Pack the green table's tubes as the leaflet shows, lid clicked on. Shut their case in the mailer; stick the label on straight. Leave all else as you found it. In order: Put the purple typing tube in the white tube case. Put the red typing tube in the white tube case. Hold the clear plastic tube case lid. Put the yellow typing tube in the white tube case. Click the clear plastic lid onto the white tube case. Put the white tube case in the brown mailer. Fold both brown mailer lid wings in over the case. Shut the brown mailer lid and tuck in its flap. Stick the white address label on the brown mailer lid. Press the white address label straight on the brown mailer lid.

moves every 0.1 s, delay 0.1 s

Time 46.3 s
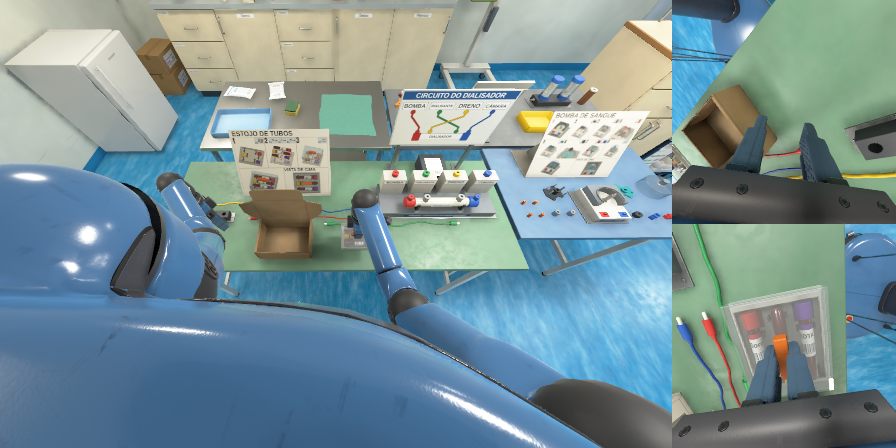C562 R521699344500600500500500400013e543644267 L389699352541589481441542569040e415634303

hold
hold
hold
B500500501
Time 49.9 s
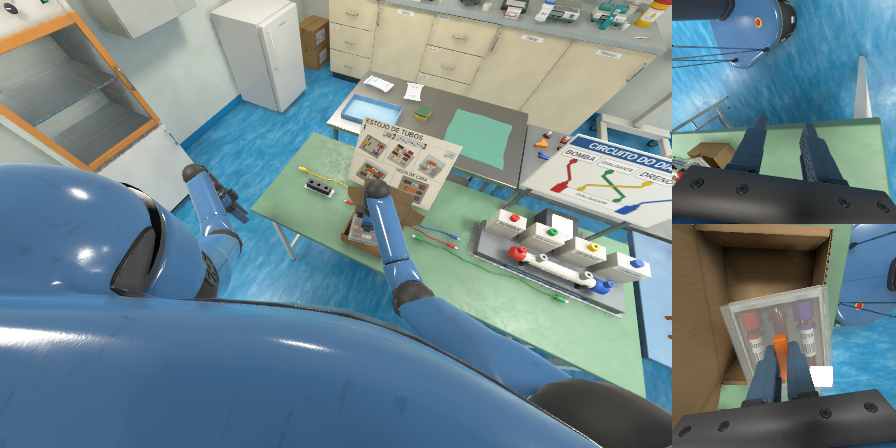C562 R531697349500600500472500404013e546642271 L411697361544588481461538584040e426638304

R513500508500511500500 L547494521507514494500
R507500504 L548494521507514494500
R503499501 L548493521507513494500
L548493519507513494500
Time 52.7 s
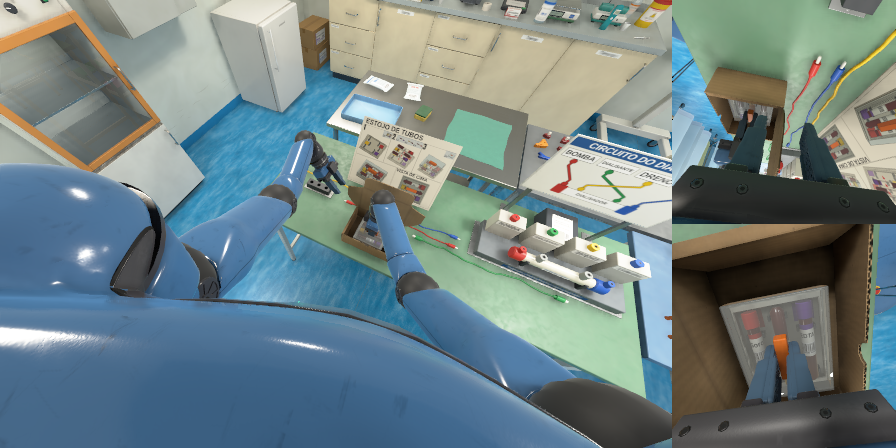C562 R538715353500600499454499411013e548639276 L504688390554580474544500590040e462622328

R500501499
hold
hold
hold
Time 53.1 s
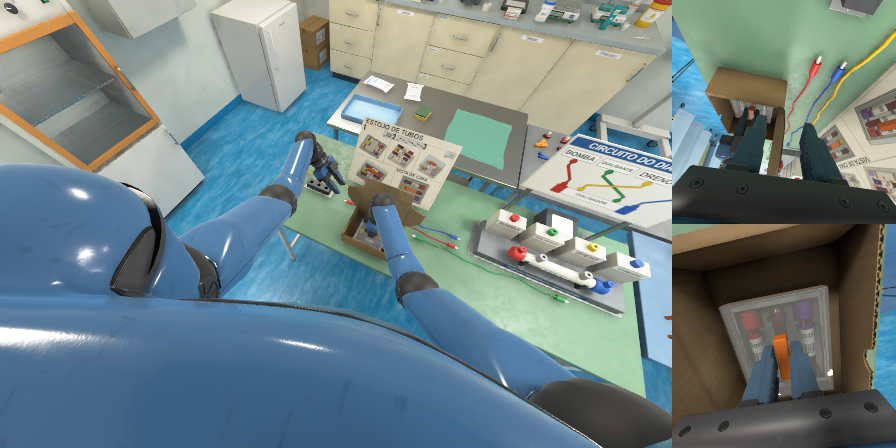C562 R538717353500600500454500411025e548639276 L504688390554580474544500590040e462622328

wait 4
R500500500
hold
hold
R500482500
R502466498500500501512
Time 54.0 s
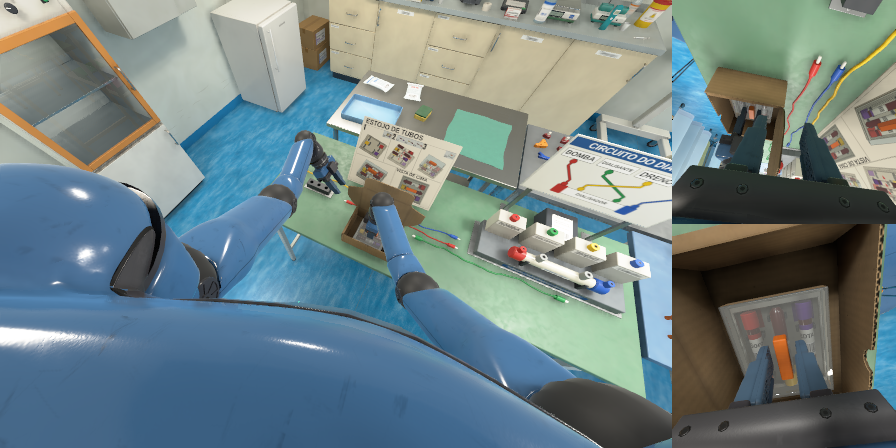C562 R538716353500600500454500411028e548639276 L504688390554580474544500590040e462622328

R512465488502500505500
R524470476505500509500
R535477472506500511500
R541482474506500512500
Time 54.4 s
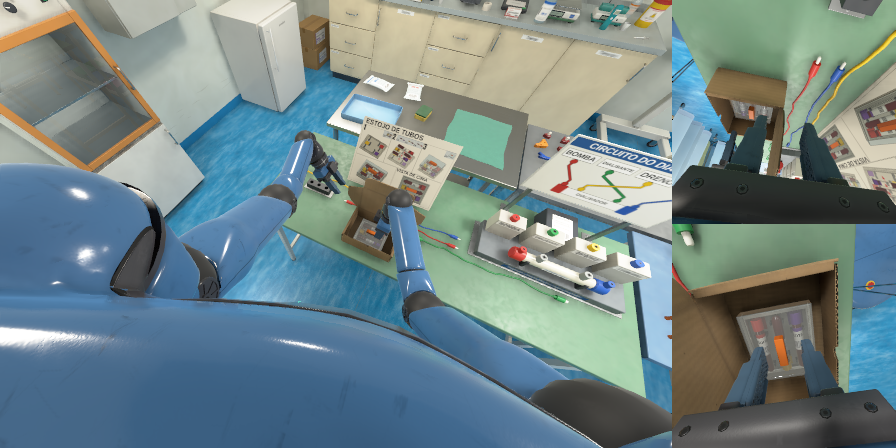C562 R545702346490599505454500411040e553645265 L504688390554580474544500590040e462622328

R544485479506500512500
R546485484506500512500
R548485489506500512500
R548485495506500512500
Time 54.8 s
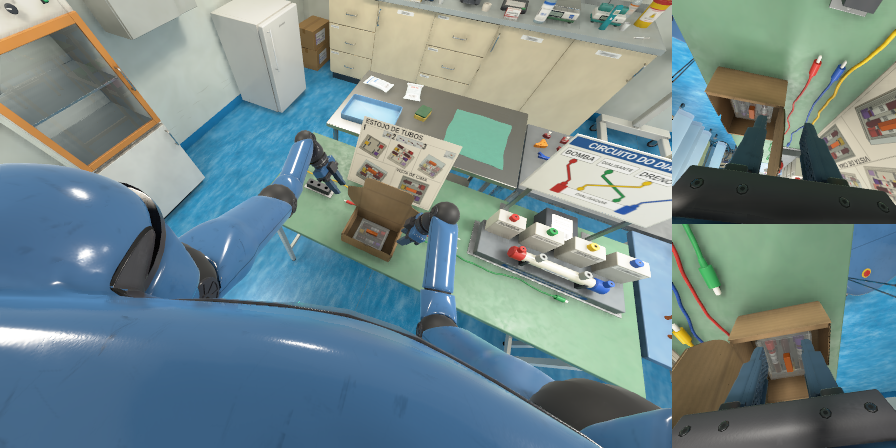C562 R565695338472595515454500411040e560650253 L504687390554580474544500590040e461622328

R545486506507500514500
R541487517507500515500
R530490524506500513500
R517493525505500510500
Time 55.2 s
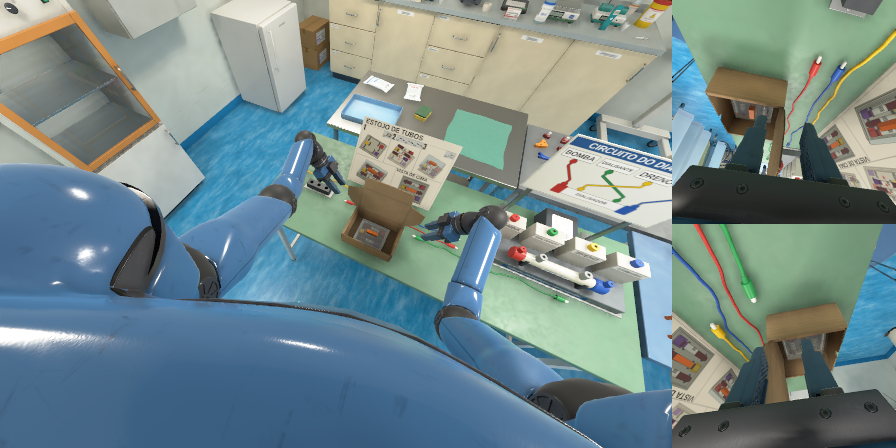C562 R584689342452584524454500411040e571647257 L504687390554580474544500590040e462622328

R507496516503501505500
R501498505
hold
hold
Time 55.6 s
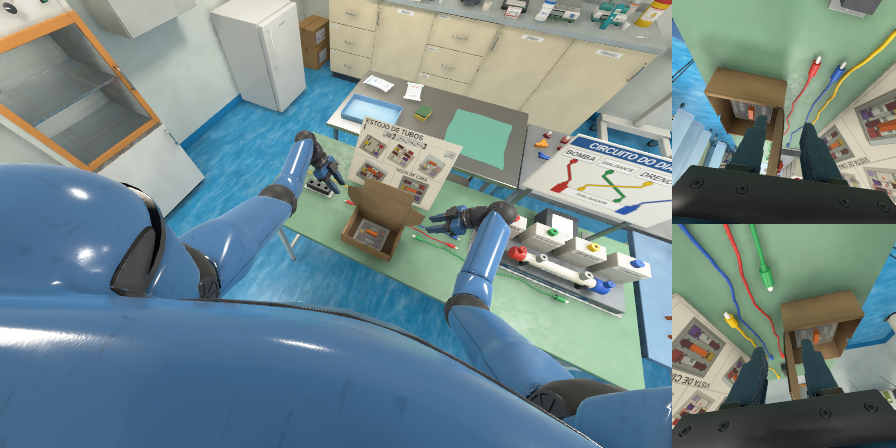C562 R587688347446580527454499411040e577643263 L504688389554580474544500590040e461622328

hold
hold
R491503506500499500500 L511502496500501500500
R482505510 L522504491500502500500
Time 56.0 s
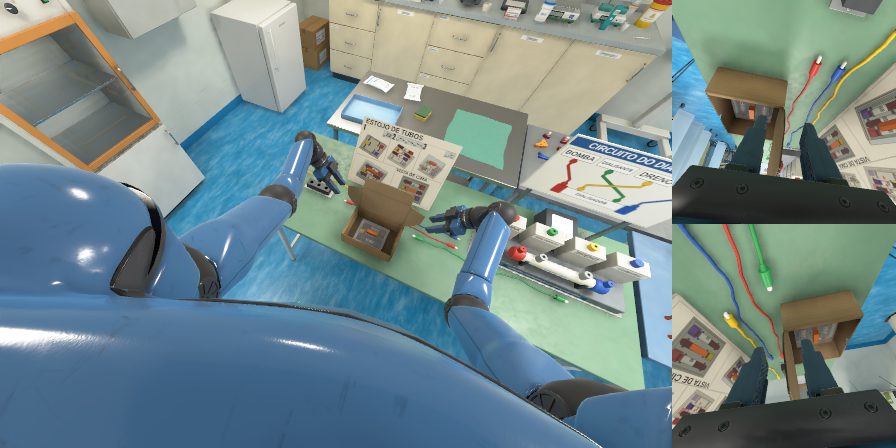C562 R587688348447580528453500411040e577643263 L504688390554580474544500590040e461622328

R480505511 L524504490
R482504509 L520503491500501500500
R489501505 L512502494
hold
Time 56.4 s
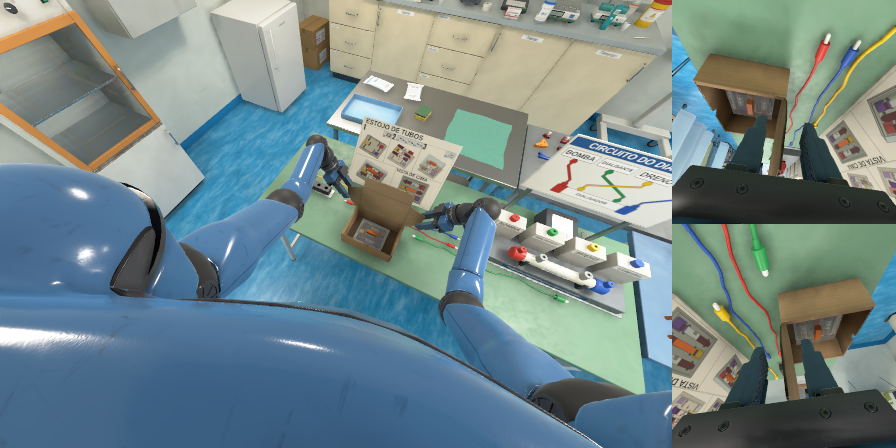C562 R578690352447580527454500411040e574643265 L514689385553580472546500589040e466623326

hold
R500500500501500500460 L500499500500500500460
hold
hold
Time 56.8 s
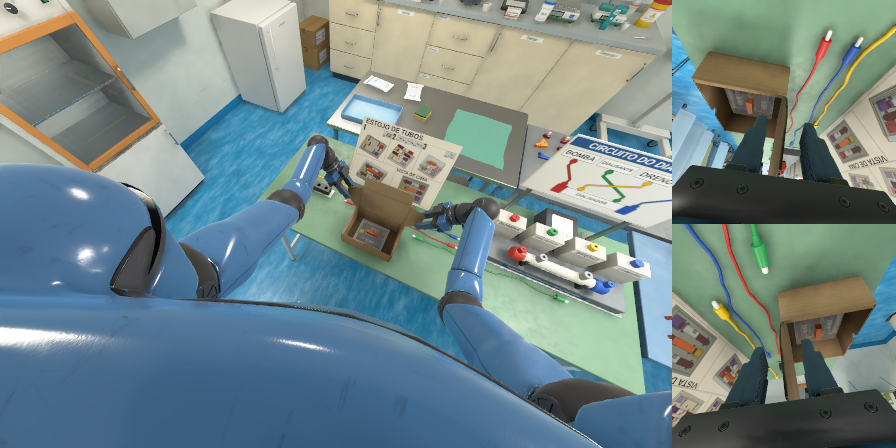C562 R578690353447580528454500411040e574643265 L515689385553580472546500589040e467624325

hold
hold
hold
hold
